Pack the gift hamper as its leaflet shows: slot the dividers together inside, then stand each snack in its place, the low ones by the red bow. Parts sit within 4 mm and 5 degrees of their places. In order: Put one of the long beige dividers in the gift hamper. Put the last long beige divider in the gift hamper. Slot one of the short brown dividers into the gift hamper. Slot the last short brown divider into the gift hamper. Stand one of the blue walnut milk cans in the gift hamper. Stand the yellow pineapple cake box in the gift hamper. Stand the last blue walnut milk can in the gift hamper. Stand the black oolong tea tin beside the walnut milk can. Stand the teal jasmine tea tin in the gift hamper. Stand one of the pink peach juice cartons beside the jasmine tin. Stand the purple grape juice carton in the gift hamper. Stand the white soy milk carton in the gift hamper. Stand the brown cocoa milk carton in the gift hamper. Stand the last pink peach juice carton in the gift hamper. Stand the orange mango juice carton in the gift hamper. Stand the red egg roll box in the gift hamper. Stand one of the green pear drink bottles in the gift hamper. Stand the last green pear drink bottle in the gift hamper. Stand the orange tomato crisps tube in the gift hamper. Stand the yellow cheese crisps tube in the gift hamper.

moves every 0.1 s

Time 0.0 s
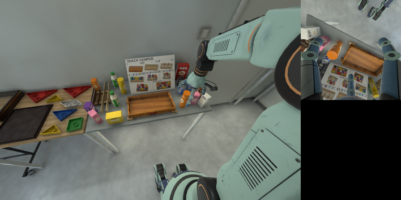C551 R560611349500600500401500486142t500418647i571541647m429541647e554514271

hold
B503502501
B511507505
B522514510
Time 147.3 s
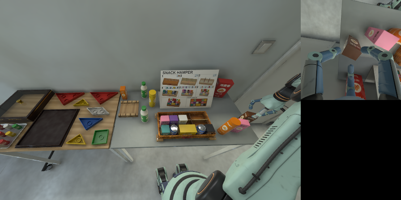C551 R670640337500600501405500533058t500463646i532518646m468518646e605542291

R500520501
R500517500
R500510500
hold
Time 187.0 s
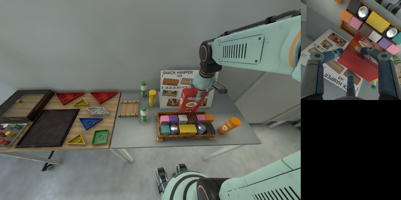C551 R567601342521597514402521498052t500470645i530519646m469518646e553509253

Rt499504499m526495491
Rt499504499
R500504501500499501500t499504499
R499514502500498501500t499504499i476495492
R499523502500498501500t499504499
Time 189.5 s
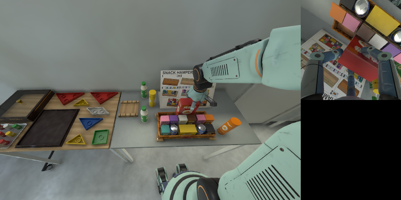C551 R567621342519597516402520498052t500470645i531518646m469519646e553511261

R500507501t499503499
R500509500t499503499
R500512500t499503499
R500516499t499503500i476495492
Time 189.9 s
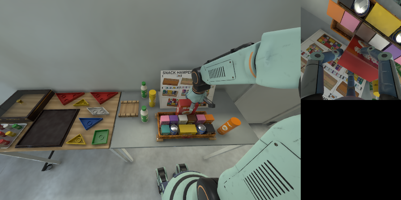C551 R567625343519597516402520498051t500471645i530518645m468518646e553511264

R501521499t499502500
R502522500t499501500m528496491
R502518499t500507497i482489494m522487492
R503513499
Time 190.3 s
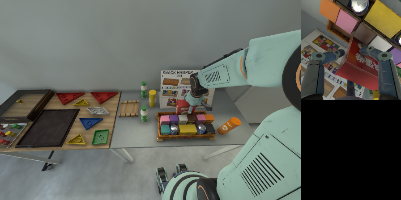C551 R567631342519597516402519498046t500475643i529514644m467516646e553513268

R503510500
R502506500i482494495
Ri482496495m523494493
hold
hold
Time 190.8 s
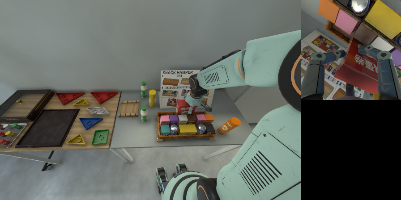C551 R567632342519597516402520498044t500476643i529512644m467513645e553513269

R502491500
R504478501m524495493
R512470506500501500500i480497494m523494493
R521470512500501501500i479497494
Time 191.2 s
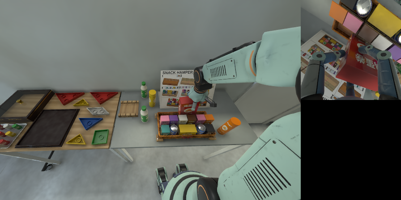C551 R571623344519597516402519498044t500476643i531512644m469514646e554512265

R534482518
R544495521500501502500
R549501520i478498493
R550501517501501501500
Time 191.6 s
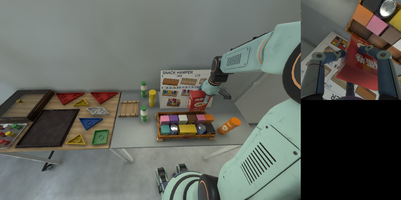C551 R589620353516598515401516499044t500476643i530512645m469514646e557514271

R551501513501501502500
R552501510t500502499
R552501506501501501500
R553502503501501502500i478498493
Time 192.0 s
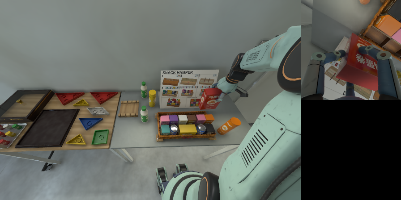C551 R612621357513598516401513501044t500476643i530513645m468514646e566518280

R553503499500501502500m523494492
R552505496500501501500
R549513493501501501500
R545521490501501501500t500502500i477498493
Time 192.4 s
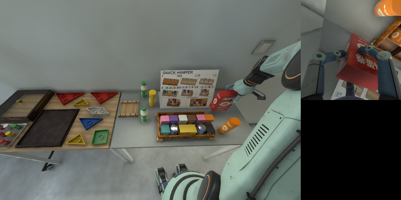C551 R634625355510598516401510502044t500476642i530513645m468514646e577524286

R542525489500501501500
R537524489500500501500
R524521492
R510518496t500501499i477497492
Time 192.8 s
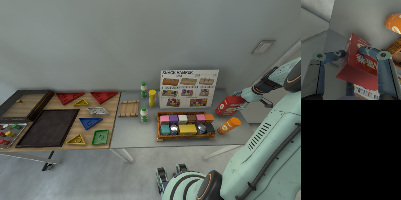C551 R648636351509598516400508502044t500477643i530513645m468514646e588530289

R502511499500501500500
R500503500m524495492
R500500500t500501500
hold
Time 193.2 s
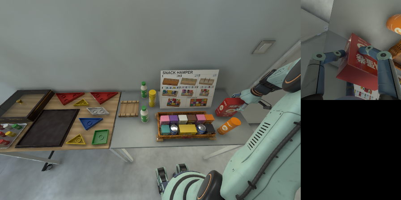C551 R648638351509598516400508503045t500476643i530513645m468514646e589531290

Ri476497492
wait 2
R500501500500500502500
R500503500499500504500i476497491
R500504500498500505500
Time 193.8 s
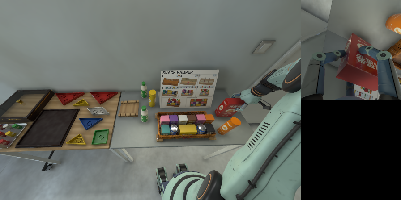C551 R648639351506599515400506503045t500476643i530513645m468514646e591532291

R500505500498500504500t501500500
R501506500498500504500
R500507500
R501506500500500502500
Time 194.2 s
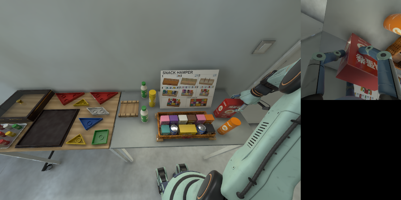C551 R648641351501599512400501502045t500476643i530513645m468514646e593535293

R500506499500500501500
Ri475497491m524496492
Ri476497491
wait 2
R500501500i488497497m512497497
Ri499500500m501500500
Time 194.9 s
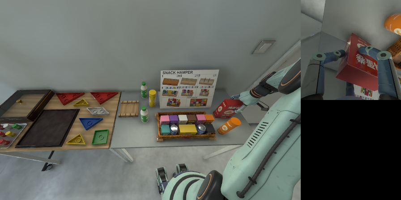C551 R648643351500599513400500502046t500476643i531513645m467514646e594536293

Rt500498500i502501500m498501500
Rt500496500i503503500m497503500
Rt500486502i508507501m493506501
Rt500485502i508509501m493508500
Rt500487502i505506501m497506500
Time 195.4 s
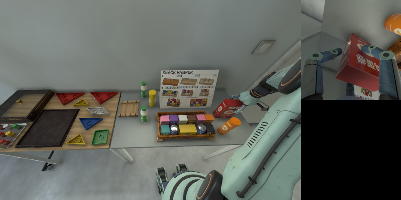C551 R648643351500599512400500502064t500464645i537519646m461519646e594536293

Rt500493502i501503501m500503500
hold
Ri499500500m501500500
R499497501499500500500t500499500i499500500
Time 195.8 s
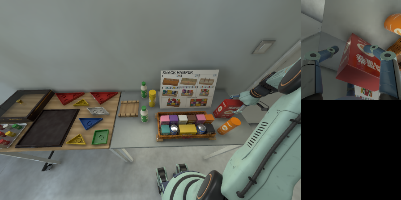C551 R648643351500599512400500502072t500457647i539522647m461522646e594536293

R497491501497500500500
R494486501495501500500
R493484502494501500500
R494484502494501500500
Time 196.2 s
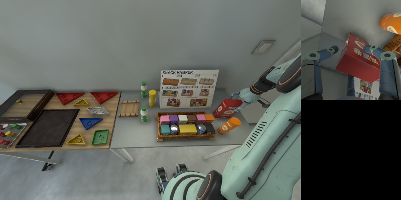C551 R646638352500600506400500503072t500456647i538522647m461522646e592535294

R496488501495501500500
R497492501496500501500
hold
hold
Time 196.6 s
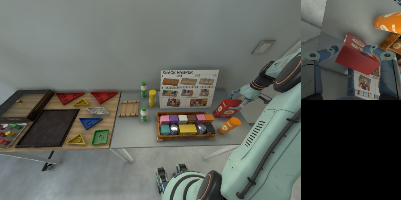C551 R645634352500600500400500504072t500456647i538522647m461522646e591535294

R500500500
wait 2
Rt500505500i496498500m504498500
hold
Rt500505500i496498500m504498500
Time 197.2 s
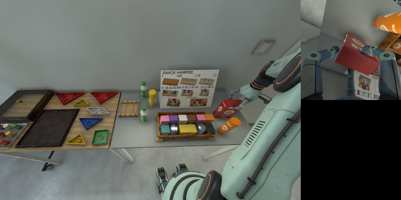C551 R645634352499600500400499504066t500460647i536521647m464521646e591535295

Rt500505500i496498500m504498500
Rt500505500i496497500m504498500
Rt500500499i499499500m504498500
Rt500499500m504498500
